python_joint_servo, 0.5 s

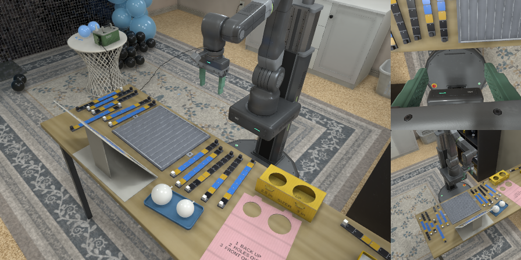R joints -7 12 87 0 81 5, 451 -19 275, 0 0 -100, 3 -100 0, 75. Torso joints 337. Base. Camera 1175 572 841, -57 -52 -64, -69 72 2
arm.servo_j([-0.122, 0.203, 1.521, -0.003, 1.419, 0.088])
arm.gripper.move(0.075)
torso.move(0.337)
base.move(0.000, 0.000, 0.000)

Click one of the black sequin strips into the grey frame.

arm.servo_j([-0.379, 0.256, 1.661, -0.004, 1.222, 0.276])
